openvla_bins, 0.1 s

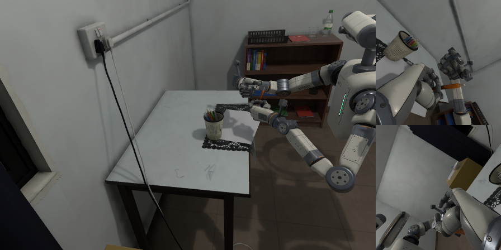R 321 -176 1052, 68 15 -72, -70 43 -57, 7, tips 17 31 106, 18 63 108, 6 43 74, -10 40 66, -21 39 60. L 335 -116 1116, 19 -60 78, 97 -3 -26, 0, tips 18 -41 104, 20 -52 109, 6 -44 67, -10 -42 60, -21 -41 54. Camera 1439, -9 -84 -53

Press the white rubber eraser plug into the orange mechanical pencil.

128 128 128 128 128 128 17 128 128 128 128 128 128 128 128 128 128 128 128 128 128 128 128 128 128 128 128 128 1 128 128 128 128 128 128 128 128 128 128 128 128 128 128 128
